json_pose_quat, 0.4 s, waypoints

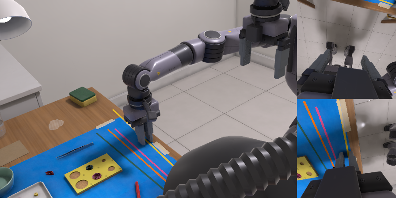R 632 -273 767, 0 -1 -100, -100 4 0, 16. L 401 -48 998, 0 0 -100, 0 -100 0, 94. Camera 1033 443 1385, -44 -74 -51, -82 57 -11
{"right": {"position": [0.632, -0.273, 0.767], "rotation": [0.004, 0.692, -0.722, 0.002], "gripper": 0.016}, "left": {"position": [0.401, -0.048, 0.998], "rotation": [0.000, -1.000, 0.000, 0.000], "gripper": 0.094}}

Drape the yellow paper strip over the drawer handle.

{"right": {"position": [0.630, -0.271, 0.764]}}
